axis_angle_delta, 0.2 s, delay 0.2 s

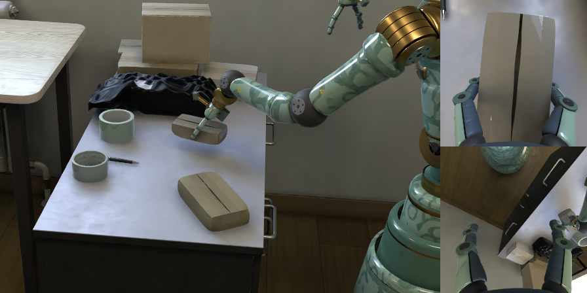R 354 53 968, 0 0 -100, 0 100 0, 83, tips 0 -50 96, 0 49 97. L 525 356 679, 40 31 -86, 61 -79 0, 63, tips 0 39 96, 0 -35 97. Camera -876 1205 1502, 74 -48 -47, -53 -85 5

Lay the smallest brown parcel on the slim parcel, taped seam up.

right position: 0.0 0.0 0.0; rotation: 0.37 -0.93 -0.01 0.1
left position: -7.4 3.4 2.7; rotation: -0.01 0.02 -1.00 12.8; gripper: 4.7; thumb: 0.0 -0.7 0.1; index: 0.0 1.1 0.0
